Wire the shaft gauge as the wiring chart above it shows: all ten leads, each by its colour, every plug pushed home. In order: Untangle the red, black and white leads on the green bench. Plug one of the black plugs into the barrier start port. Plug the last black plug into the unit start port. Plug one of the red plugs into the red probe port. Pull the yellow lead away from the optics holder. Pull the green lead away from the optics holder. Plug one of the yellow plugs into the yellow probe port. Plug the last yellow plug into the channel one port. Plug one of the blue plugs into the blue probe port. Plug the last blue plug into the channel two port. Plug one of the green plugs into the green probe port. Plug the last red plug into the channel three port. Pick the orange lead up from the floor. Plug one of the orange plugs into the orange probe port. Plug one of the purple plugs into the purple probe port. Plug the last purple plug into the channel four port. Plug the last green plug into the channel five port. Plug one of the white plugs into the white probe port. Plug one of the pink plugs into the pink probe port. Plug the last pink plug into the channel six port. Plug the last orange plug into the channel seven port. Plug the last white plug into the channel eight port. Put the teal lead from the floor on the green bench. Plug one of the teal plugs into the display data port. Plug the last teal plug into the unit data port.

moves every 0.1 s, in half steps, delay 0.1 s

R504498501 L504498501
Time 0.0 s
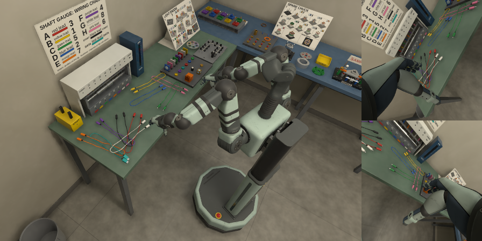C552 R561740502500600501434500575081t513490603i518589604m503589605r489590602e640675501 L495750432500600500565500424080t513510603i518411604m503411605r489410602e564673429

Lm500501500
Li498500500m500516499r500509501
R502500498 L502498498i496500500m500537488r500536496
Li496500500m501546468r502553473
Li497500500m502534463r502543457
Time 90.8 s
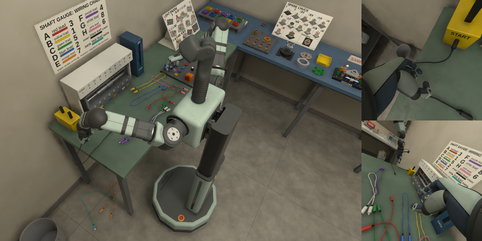C552 R505750547474591467409466478014t513521605i513558605m506536562r492534555e568665539 L394793441530579553574445539013t514479591i514442591m505463562r492466555e438690394

L524480411497538493500
L523478401495536493500
L525478395495536493500
L525476395495536493500
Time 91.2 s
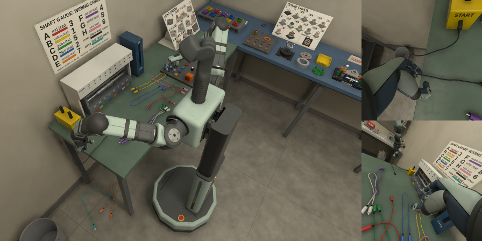C552 R505750546474591467409466478014t513521605i513558605m506536562r492534555e568665539 L400790423547578541579442520013t514479591i514442591m505463562r492466555e441686383

L525476395495536493500
L522476396493536493500
L524476397493536493500
L524476399493536495500
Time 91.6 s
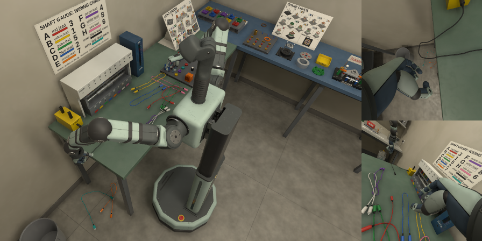C552 R505750546474591467409466478014t513521605i513558605m506536562r492534555e568665539 L406784398560577522579438500013t514479591i514442591m505463562r492466555e446680374

L522480409495532495500
L518484428494526497500
L511488453496516497500
L506494479
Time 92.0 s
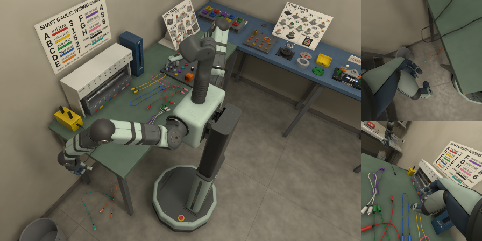C552 R505750546474591467409466478014t513521605i513558605m506536562r492534555e568665539 L410781381565576506576436486013t514479591i514442591m505463562r492466555e449677372

hold
hold
hold
hold
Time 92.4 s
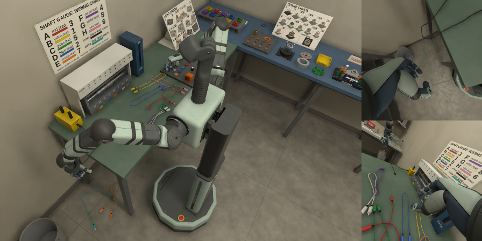C552 R505750546474591467409466478014t513521605i513558605m506536562r492534555e567665540 L410780379566575505575435485013t514479591i514442591m505463562r492466555e449677371

hold
L504498501
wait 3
L504504521503502505500
L508508544508504510500
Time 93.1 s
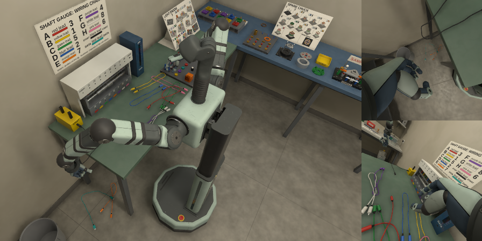C552 R505750546474591467409466478014t513521605i513558605m506536562r492534555e567665539 L411780380566575505575436485013t514479591i514442591m505463562r492466555e449677372

L511512569513506517500
L514516586519506520500
L516518597520506522500
L516518597522506523500
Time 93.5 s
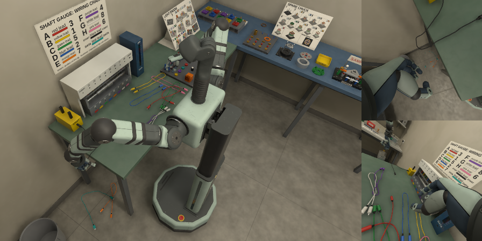C552 R505750546474591467409466478014t513521605i513558605m506536562r492534555e567665539 L412783393558581509580445477013t514479591i514442591m505463562r492466555e449676371

L513518598522506523500
L513520598522506521500
L513520598522506521500
L516520597522506521500
